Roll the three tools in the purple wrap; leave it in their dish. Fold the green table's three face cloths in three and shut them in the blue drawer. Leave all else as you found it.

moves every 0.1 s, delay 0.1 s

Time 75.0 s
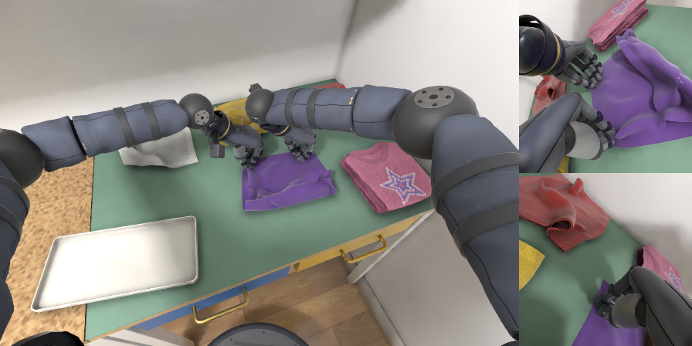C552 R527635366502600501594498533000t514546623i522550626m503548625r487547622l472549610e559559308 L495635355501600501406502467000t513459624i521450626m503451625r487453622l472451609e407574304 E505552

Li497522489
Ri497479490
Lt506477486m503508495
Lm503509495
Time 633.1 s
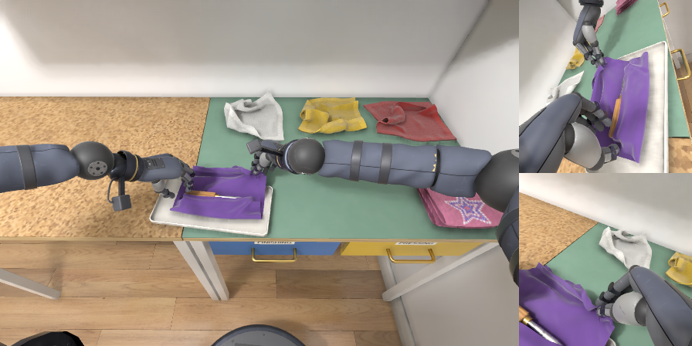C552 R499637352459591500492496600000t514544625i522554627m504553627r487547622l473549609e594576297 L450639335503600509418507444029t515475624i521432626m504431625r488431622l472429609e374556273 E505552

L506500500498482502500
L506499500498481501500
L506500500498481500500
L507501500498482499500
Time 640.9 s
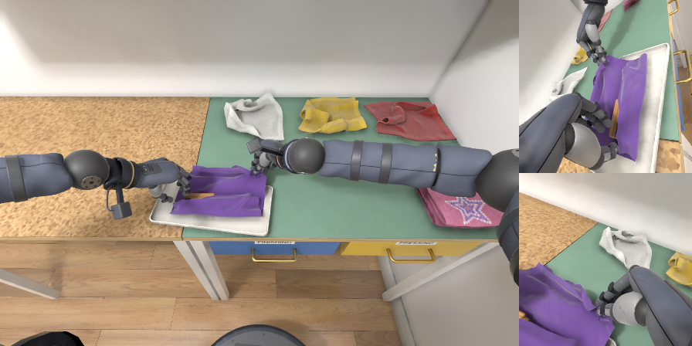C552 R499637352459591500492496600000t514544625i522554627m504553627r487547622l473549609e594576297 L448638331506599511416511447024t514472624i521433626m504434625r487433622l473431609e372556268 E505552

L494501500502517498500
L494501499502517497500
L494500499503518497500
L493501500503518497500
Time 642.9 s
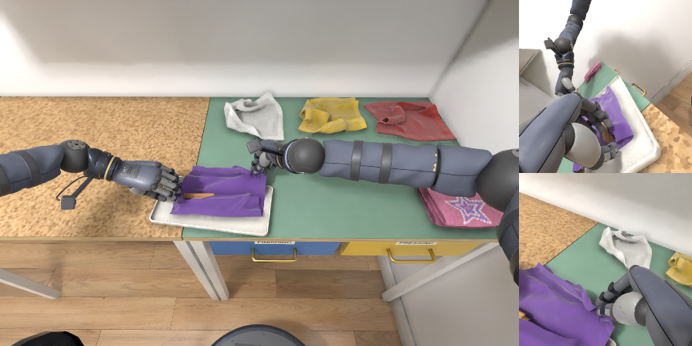C552 R499637351459591500492496600000t514544625i522554627m504553627r487547622l473549609e594576297 L443642331540591507409539515024t514472624i521433626m504434625r487433622l473431609e375568272 E505552

L501508499499501495500e504513501
L501509500500501496500e504513501
L501508500500500497500e503510500
L501505500500500498500e502508500
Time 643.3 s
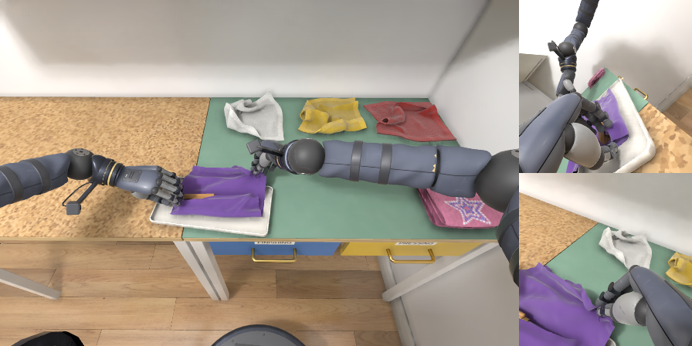C552 R500638351459591500492497600000t514544625i522554627m504553627r487547622l473549609e594576297 L444646331548588505413547515024t514472624i521433626m504434625r487433622l473431609e377575273 E505552

L503502499e501506499
L505500499e501505500
L506499499e501505500
L507500499
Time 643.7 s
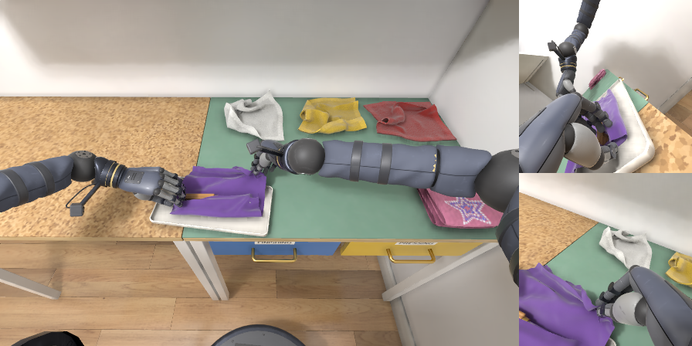C552 R499638351459591500491497600000t514544625i522554627m504553627r487547622l473549609e594576297 L445646330549587505413547516024t514472624i521433626m504434625r487433622l473431609e377577272 E505552

L508500499
L508500499500500499500
L507500499e501506498
L506499499500500501500e500506496
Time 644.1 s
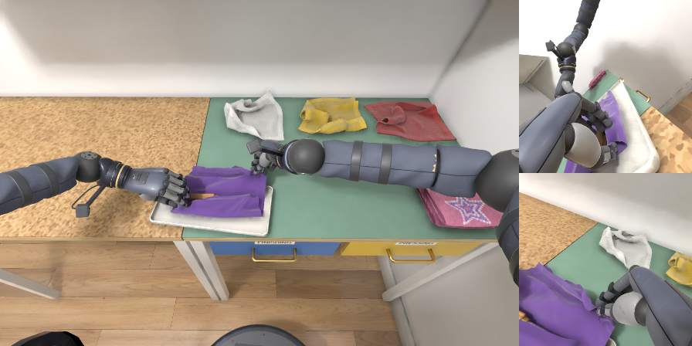C552 R499638351459591500491497600000t514544625i522554627m504553627r487547622l473549609e594576297 L449646330549587505414548516024t514472624i521434626m504434625r487433622l473431609e378579272 E505552

L504498499500500504500e499499499
L504497499500499506500
L504495500501499508500
L503494500501499507500
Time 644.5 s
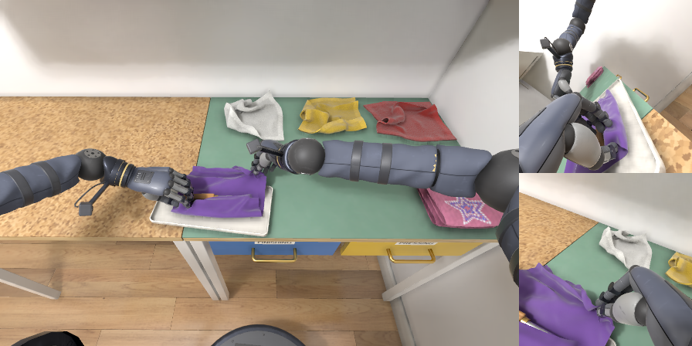C552 R499638351459591500492497600000t514544625i522554627m504553627r487547622l473549609e594576297 L450645330542591506410541515024t514472624i521434626m504434625r487433622l473431609e377577272 E505552

L502496500500499504500
L500498500500500502500
hold
L500500500
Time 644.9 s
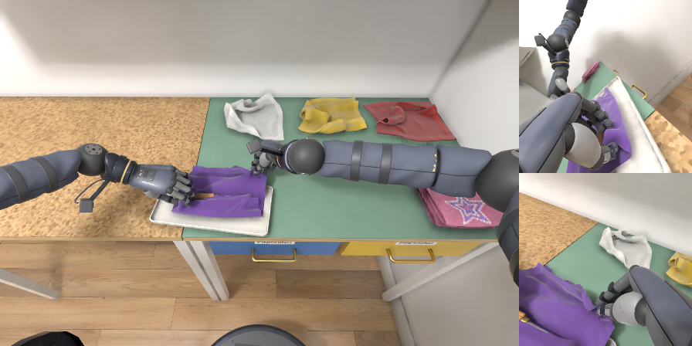C552 R500638351459591500492496600000t514544625i522554627m504553627r487547622l473549609e594576297 L450644330538592506408537515024t514472624i521434626m504434625r487433622l473431609e377575272 E505552

hold
L502499501500500501500
L503498502500499502500
L504498502500499503500
L504498502500500503500
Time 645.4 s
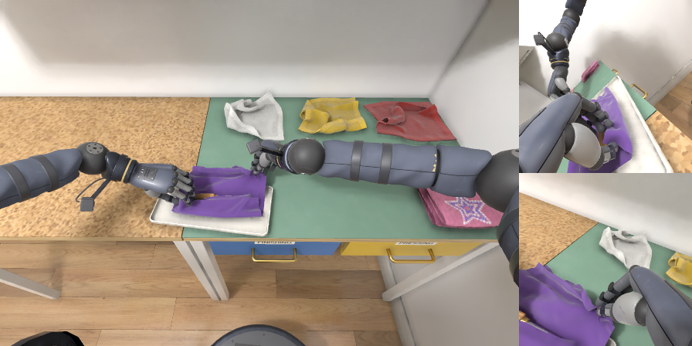C552 R499638351459591500492496600000t514544625i522554627m504553627r487547622l473549609e594576297 L451644330536593506407535514024t514472624i521434626m504434625r487433622l473431609e377575272 E505552

L504498503501500503500
L504498503501500503500
hold
hold
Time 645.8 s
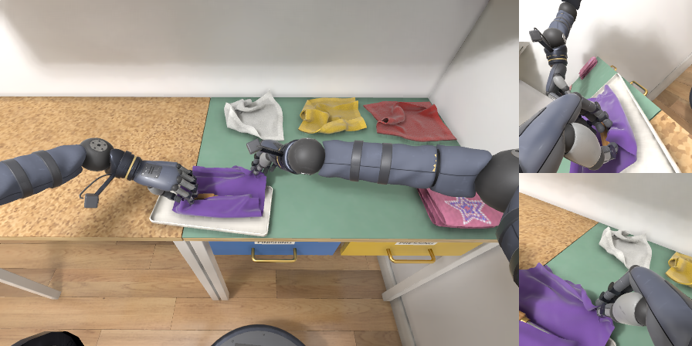C552 R499638351459591500492496600000t514544625i522554627m504553627r487547622l473549609e594576297 L453643332532595507406531514024t514472624i521434626m504434625r487433622l473431609e377574274 E505552

hold
L499500500500500501500t501496500i500506499m500504500r500506500l500505500
L498500500500499503500i500506499
L498499501500499504500t500496500i500505500m500504500r500506500l500505500
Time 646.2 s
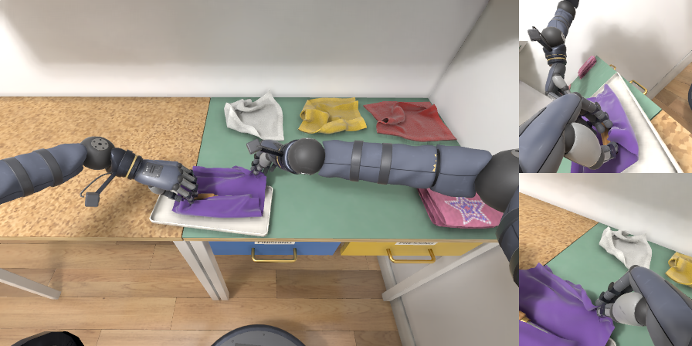C552 R499638351459591500492497600000t514544625i522554627m504553627r487547622l473549609e594576297 L452643332530595507405529514017t515470624i521438625m504437625r487438622l472435609e377574274 E505552

L498499501500500503500t500497500i500503500m500504500r500506500l500506500
L498500501500500503500t500497500i500504500m500504500r500506500l500506500
L498500501500500504500t500496500i500504500m500504500r500506499l500506500
L498500501500500504500t500496500i500504500m500505500r500506499l500506500
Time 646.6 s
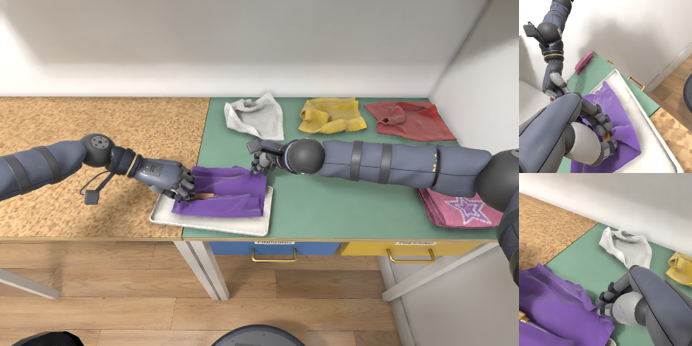C552 R499638351459591500492496600000t514544625i522554627m504553627r487547622l473549609e594576297 L451643332525597507404523513009t515466624i521442625m504442625r487445622l472442610e377573274 E505552

L499500501501500503500t500496500i500504500m500505500r500506500l500506500
Lt500496500i500505500m500505500r500505500l500506500
Lt500496500i500505500m500505500r500504500l501505500
Lt500496500i500505500m500505500
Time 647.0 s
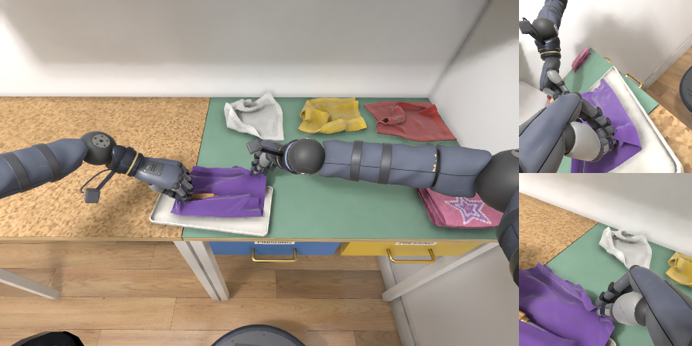C552 R499638351459591500492496600000t514544625i522554627m504553627r487547622l473549609e594576297 L451643333522597508403521514000t515461624i521448626m504448625r487452622l472449610e377572275 E505552

Lt500496500i500505499m500505500
Lt500495500i499505499m500504500
Lt500494500
Lt500493500
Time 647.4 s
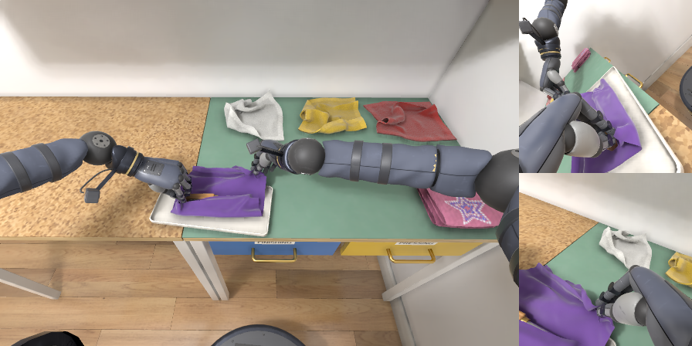C552 R499638351459591500492496600000t514544625i522554627m504553627r487547622l473549609e594576297 L451643333522597508403521514000t515460625i521450626m504452626r487453622l473451610e377572275 E505552

Lt501493498i500504499m500502499
Lt502483494i499509496m500505497
Lt503476491i498513495m501507497
Lt503476490i498514494m501507496
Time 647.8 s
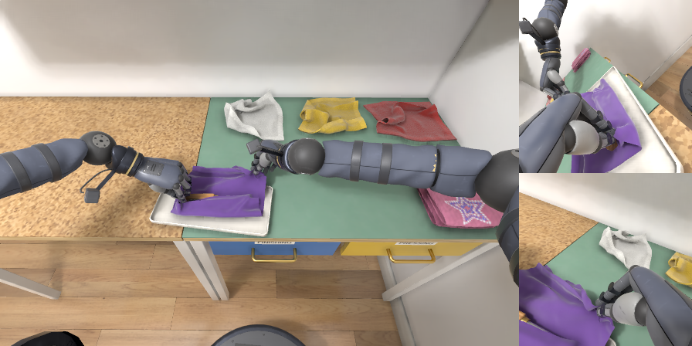C552 R499638351459591500492496600000t514544625i522554627m504553627r487547622l473549609e594576297 L451643333522597508403521514000t514457625i520450626m504453626r487453622l473451610e377572275 E505552

Lt503477491
hold
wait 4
L501493501500499502500t503482493i499513495m501504498r500498500l499499500
L502487502500499503500t502496497i500501498m500493500r500492501l498493500
